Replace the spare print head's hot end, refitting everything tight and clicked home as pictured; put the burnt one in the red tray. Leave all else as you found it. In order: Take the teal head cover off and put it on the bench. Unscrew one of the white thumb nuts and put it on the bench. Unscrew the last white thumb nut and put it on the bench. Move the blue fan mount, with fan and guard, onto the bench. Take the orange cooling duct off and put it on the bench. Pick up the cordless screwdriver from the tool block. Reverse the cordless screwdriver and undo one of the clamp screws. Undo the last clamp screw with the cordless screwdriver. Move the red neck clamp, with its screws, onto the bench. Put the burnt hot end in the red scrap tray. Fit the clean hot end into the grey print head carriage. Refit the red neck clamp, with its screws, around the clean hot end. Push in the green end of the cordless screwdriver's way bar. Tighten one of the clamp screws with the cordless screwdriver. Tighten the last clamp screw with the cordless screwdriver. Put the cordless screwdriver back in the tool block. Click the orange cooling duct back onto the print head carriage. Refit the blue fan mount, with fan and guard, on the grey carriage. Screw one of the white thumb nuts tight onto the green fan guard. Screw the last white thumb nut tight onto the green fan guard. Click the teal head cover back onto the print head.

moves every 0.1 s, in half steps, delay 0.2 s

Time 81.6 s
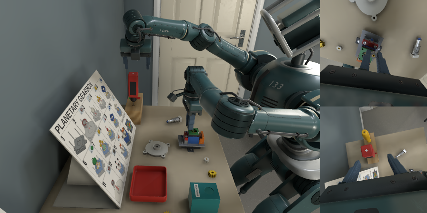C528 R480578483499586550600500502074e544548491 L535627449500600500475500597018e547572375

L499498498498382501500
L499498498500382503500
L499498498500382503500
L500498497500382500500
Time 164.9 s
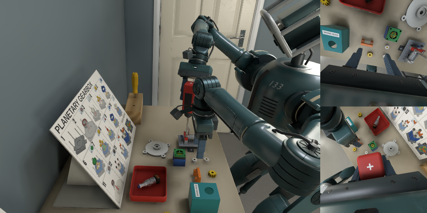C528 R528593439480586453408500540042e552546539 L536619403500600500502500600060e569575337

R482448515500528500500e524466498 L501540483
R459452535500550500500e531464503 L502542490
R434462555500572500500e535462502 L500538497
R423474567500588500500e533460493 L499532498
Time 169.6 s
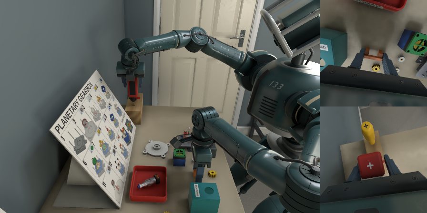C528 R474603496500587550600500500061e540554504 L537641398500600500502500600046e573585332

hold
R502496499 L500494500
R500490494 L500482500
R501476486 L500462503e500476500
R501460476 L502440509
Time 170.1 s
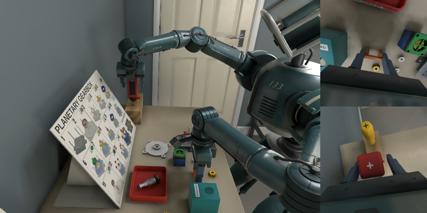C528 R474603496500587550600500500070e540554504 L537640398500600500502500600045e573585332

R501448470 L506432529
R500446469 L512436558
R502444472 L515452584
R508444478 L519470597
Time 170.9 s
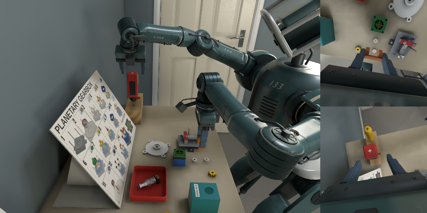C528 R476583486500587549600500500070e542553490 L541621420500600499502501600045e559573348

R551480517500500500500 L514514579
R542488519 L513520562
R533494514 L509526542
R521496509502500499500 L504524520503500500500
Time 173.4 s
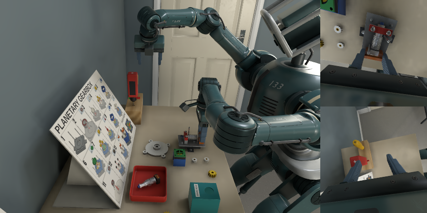C528 R492576491500587550600500500070e551535509 L547636445500600500502500600045e548578369

L500522497500500500500
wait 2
L499510498
L499498498
L499496498
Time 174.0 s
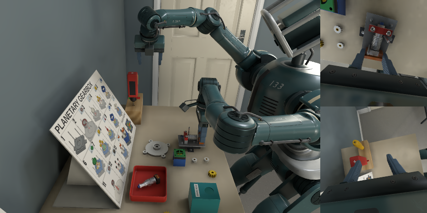C528 R492576491500587550600500500070e551536509 L547636445500600500502500600045e548579369

hold
hold
hold
L499494498501500502515
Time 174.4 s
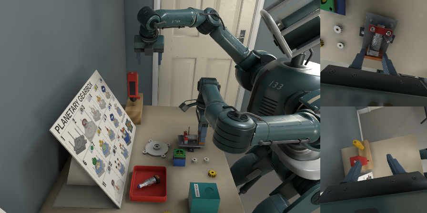C528 R492576491500587550600500500070e551536509 L547636445501600500502500600045e548579370

hold
hold
L500500500
L500498500
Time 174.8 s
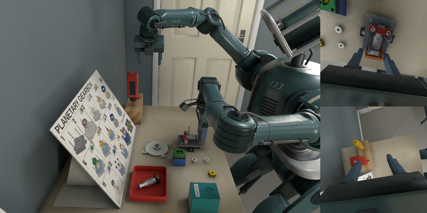C528 R492576491500587550600500500070e551535509 L547635445500600500502500600060e548578369

L500488500
L500476500
L501462502
L499452498
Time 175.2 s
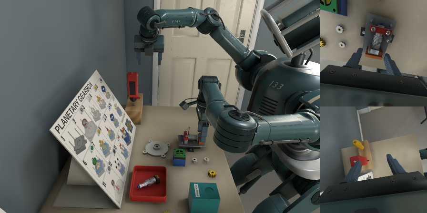C528 R492576491500587550600500500070e551535509 L547633445500600500502500600060e548578369

L492454491
L482464479e510478481
L461474457
L444486437
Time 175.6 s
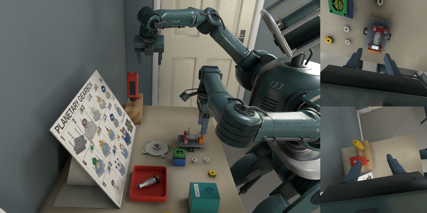C528 R492576491500587550600500500070e551536509 L546624443500600500502500600060e549573368

L440496428
L437502425
L442512431
L452522443
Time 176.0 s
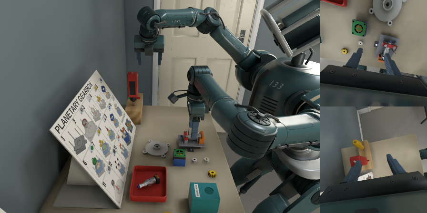C528 R492576491500587550600500500070e551535509 L533621430500600501502499600060e553572359

L465530459
L479534476
L491528489
L496518495
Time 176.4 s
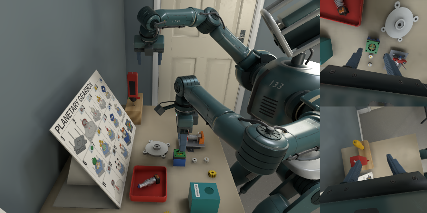C528 R492576491500587550600500500070e551535509 L524626419500600501502499600060e557576351

L500510500
hold
hold
hold
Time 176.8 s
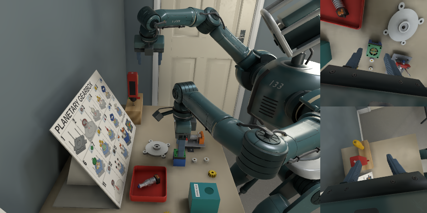C528 R492576491500587550600500500070e551535509 L523630418500600500502500600060e557579350

L500512500500500500496
L500526500
L500538500
L500544500
L500536500
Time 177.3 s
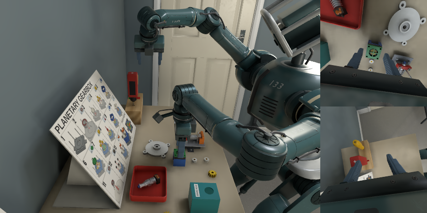C528 R492576491500587550600500500070e551535509 L523632418500600500502500600056e557580350

L502522499
L500510500
hold
hold
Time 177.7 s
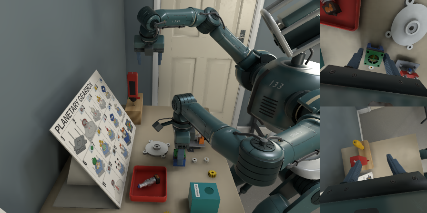C528 R492576491500587550600500500070e551535509 L523640418500600500502500600056e557584350

hold
L500500500500500500483
hold
hold
hold
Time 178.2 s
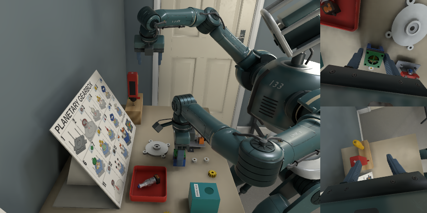C528 R492576491500587550600500500070e551535509 L523640418500600500502500600052e557584350

L500496500
L500488500
L500474500500500500497
L500460500e500476503
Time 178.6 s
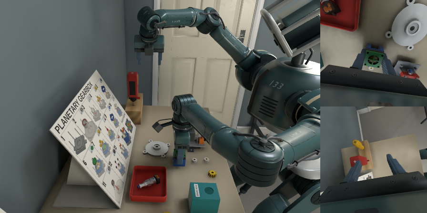C528 R492576491500587550600500500070e551535509 L523640418500600500502500600041e557584350

L503444503e500464506
L505426512
L512424524
L521434537
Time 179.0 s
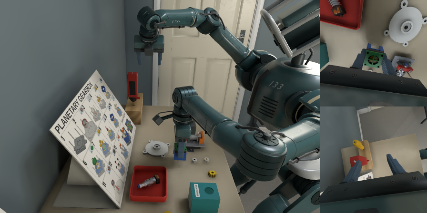C528 R492576491500587550600500500070e551536509 L523631418500600500502500600041e557579350

L529452554
L537472568
L540490576
L538502573
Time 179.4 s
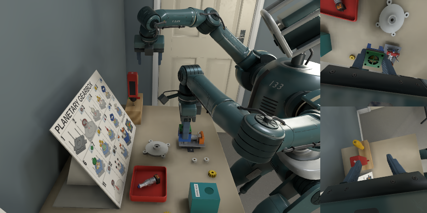C528 R492576491500587550600500500070e551536509 L528617426500600500502500600041e555571356

L532508560
L525514545
L516518528
L507518512
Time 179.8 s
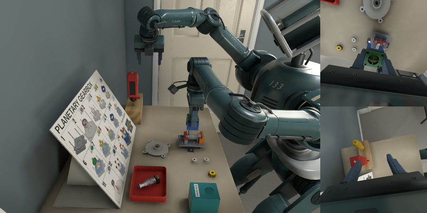C528 R492576491500587550600500500070e551536509 L536617441500600500502500600041e550570368

L503514503
hold
hold
hold
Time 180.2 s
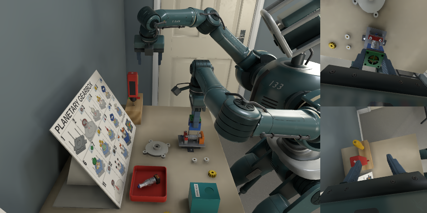C528 R492576491500587550600500500070e551536509 L539620445500600500502500600041e549571371

L499506498
L499514498
L500524500
L500530500
L502538499
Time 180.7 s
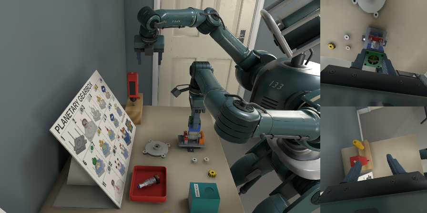C528 R492576491500587550600500500070e551536509 L538622445500600500502500600041e548572370

L502544499
L500538500e498510501
L500528500e498506504
L500518500
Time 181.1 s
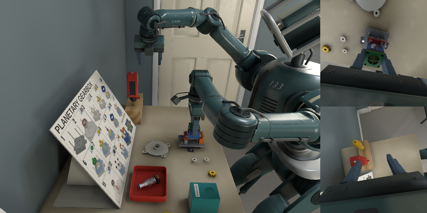C528 R492576491500587550600500500070e551536509 L539630445500600500502500600041e548576370

L500516500
R500500500
L500502500
hold
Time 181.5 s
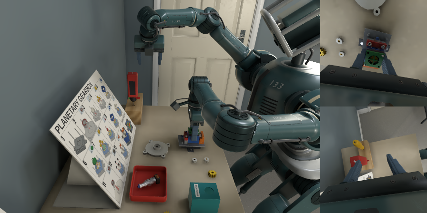C528 R492576491500587550600500500070e551535509 L539635445500600500502500600041e548578370

hold
L500500500500500500515
hold
hold
hold
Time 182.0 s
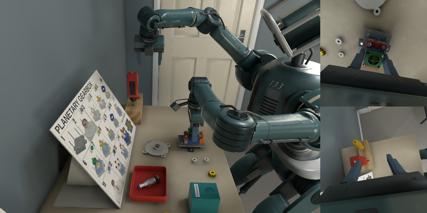C528 R492576491500587550600500500070e551535509 L539635445500600500502500600052e548578370

L500494500
L500480500
L500464500
L500452500
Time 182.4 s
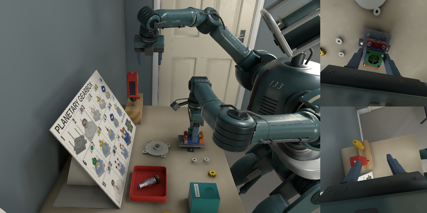C528 R492576491500587550600500500070e551535509 L539634445500600500502500600056e548578370

L499454496500492500500
L499466490500474500500
L499476480500448500500
L500486466500422500500
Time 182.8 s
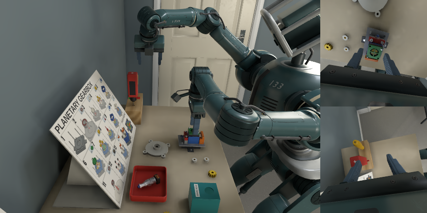C528 R492576491500587550600500500070e551535509 L539625444500600500496500600056e548573370

L498492457500406500500
L498496457500398500500e520482465
L499498462500396500500e521480466
L499500462500394500500
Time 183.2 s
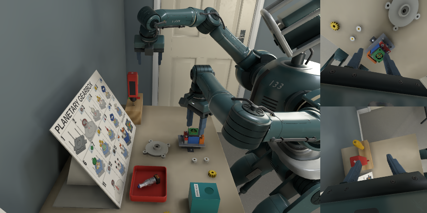C528 R492576491500587550600500500070e551535509 L538622437500600500440500580056e551570363

L499502462500392500500
L499506464500394500500
L499510467500394500500
L500516469500394500500e518490477
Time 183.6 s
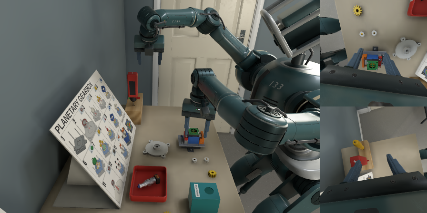C528 R492576491500587550600500500070e551536509 L538622428500600500401500511056e556567356

L500522472498394501500
L498528476498394501500
L499534480500398500500
L501538486500406500500
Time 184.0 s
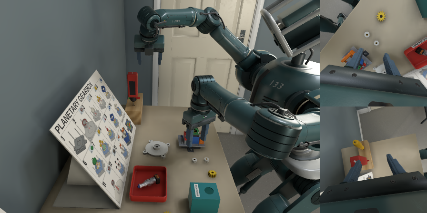C528 R492576491500587550600500500070e551535509 L537626422499600500424499435056e560566350

L501536492500418500500e502504496
L499532496500434500500
L499524498500454500500
L500520500500476500500
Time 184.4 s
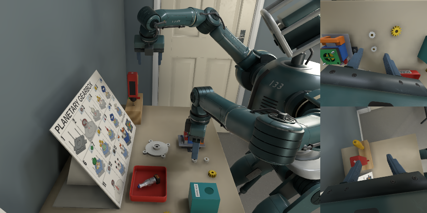C528 R492576491500587550600500500070e551535509 L537634419500600500481500402056e561568348

L500512500500490500500
hold
hold
L500508500500500500471
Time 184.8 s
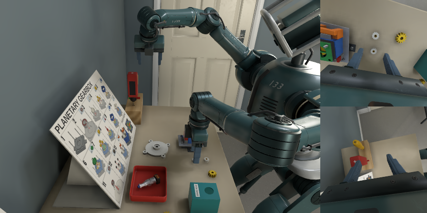C528 R492576491500587550600500500070e551535509 L537638419500600500498500400056e560569348

L500516500
L500522500
L500524500
L500520500
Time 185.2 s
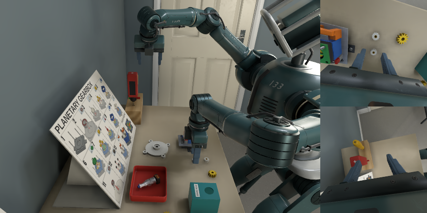C528 R492576491500587550600500500070e551535509 L537640419500600500498500400038e560570349

L502512499
L500506500
hold
hold
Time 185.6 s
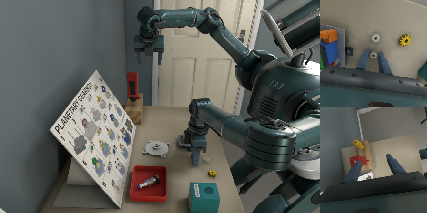C528 R492576491500587550600500500070e551535509 L537644419500600500498500400027e559572349

hold
L500498500500500500487
hold
L500500500
hold
L500494500
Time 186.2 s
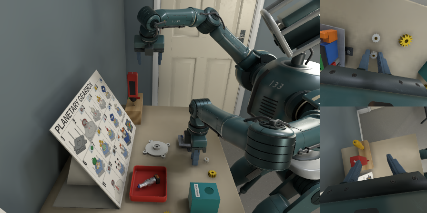C528 R492576491500587550600500500070e551535509 L537644419500600500498500400018e559572349

L500482500500500500496
L500462500500492500500
L500440503500474500500
L497424515500450500500e506452510
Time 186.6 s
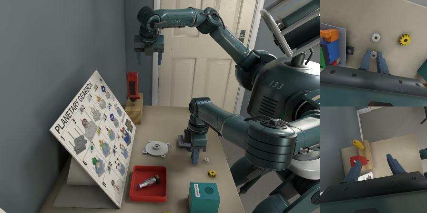C528 R492576491500587550600500500070e551535509 L537642419500600500498500400018e559571349

L496416532500424500500
L492426556500408500500
L492454577499402498500
L492480587500406500500
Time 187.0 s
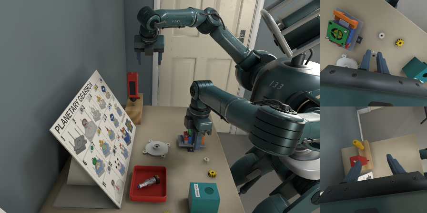C528 R492576491500587550600500500070e551535509 L537626422500600500534501406018e560562351

L491496586500416503500
L491508573501432502500e481480574
L494516558500450500500
L496520535500470500500
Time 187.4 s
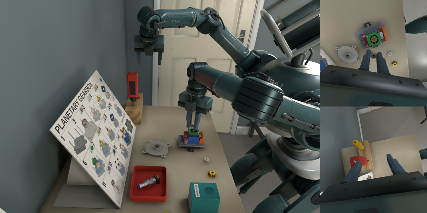C528 R492576491500587550600500500070e551535509 L535620440500600499587500450018e555555368

L497520515501486502500
L500514503
hold
hold
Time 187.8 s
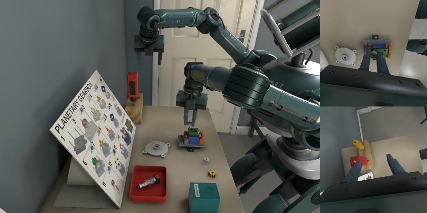C528 R492576491500587550600500500070e551535509 L534624449500600499597500474018e552554378

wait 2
L501500502
L501504502
L500506500
L500508500
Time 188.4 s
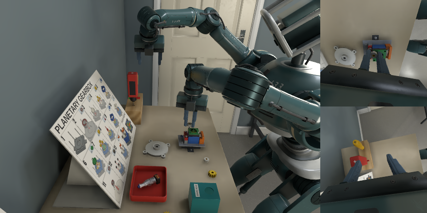C528 R492576491500587550600500500070e551535509 L535625449500600500597500474018e552554378

L500508500
L500508500
L500506500500508500500
L500504500502548499500
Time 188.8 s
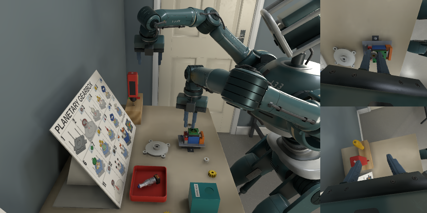C528 R492576491500587550600500500070e551535509 L535626449500600500597500474018e552555378

L500504500502590499500
L500504500500610500500
L500504500500616500500
L500504500500616500500
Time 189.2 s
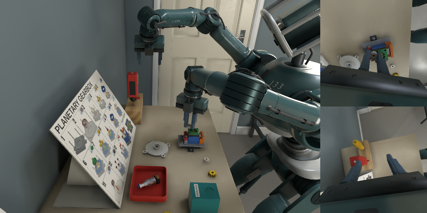C528 R492576491500587550600500500070e551535509 L535627449500600500582500443018e551557377

L500504500499616498500
L500504500499614498500
L500504500500614500500
L500504500500614500500
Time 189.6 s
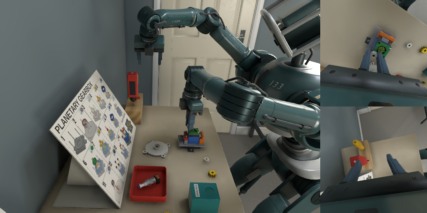C528 R492576491500587550600500500070e551535509 L535627449500600500509500400018e549563376

L500504500500614500500
L500504500499616498500
L500504500499616498500e497514500
L500504500502614499500
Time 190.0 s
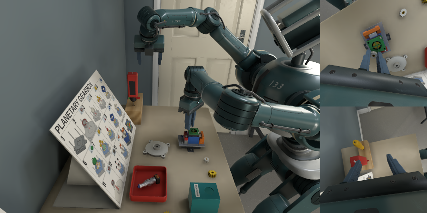C528 R492576491500587550600500500070e551535509 L535627449500600500431500428018e548567375

L500504500502616499500
L500504500499614498500
L500504500499616498500
L500504500499616498500
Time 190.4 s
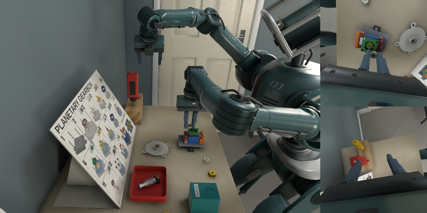C528 R492576491500587550600500500070e551536509 L535627449500600500400500506018e548570375

L500504500500616497500
L500504500500616497500e499508498
L500504500500614500500
L500504500500614500500
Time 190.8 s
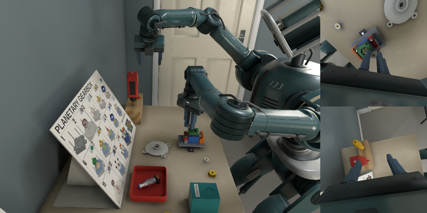C528 R492576491500587550600500500070e551536509 L535627449500600500441500581018e547574375

L500504500499614498500
L500504500499614498500
L500504500499616498500
L501504502499616498500
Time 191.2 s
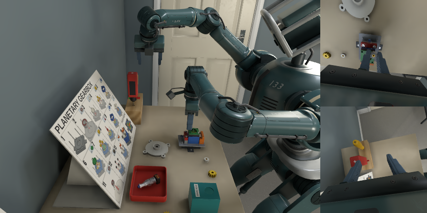C528 R492576491500587550600500500070e551535509 L535627449500600500522500597018e547575375

L501504502502606499500
L501504502502568499500
L501504502500524500500
hold
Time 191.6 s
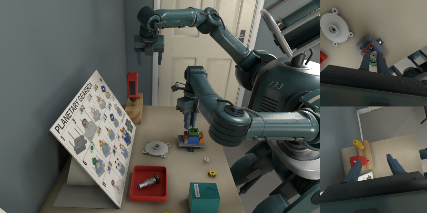C528 R492576491500587550600500500070e551535509 L535627449500600500588500548018e546578375

hold
L501504502500452500510
L501504502500402500505
L500502500500384500500e501486502
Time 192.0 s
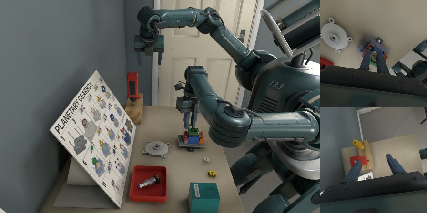C528 R492576491500587550600500500070e551535509 L535627449500600500592500538018e546578375

L499500498500384500500
L499500498500384500500
L500500500500384500500
L500500500500384500500
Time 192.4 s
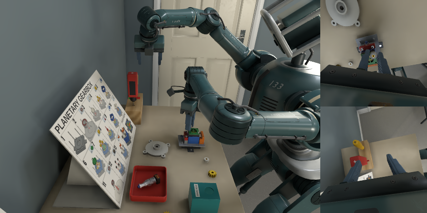C528 R492576491500587550600500500070e551535509 L535627449500600500536500593023e546576375

L500500500501384502500
L500500500501386502500e503484500
L500500500500384500500
L500498500500382500500
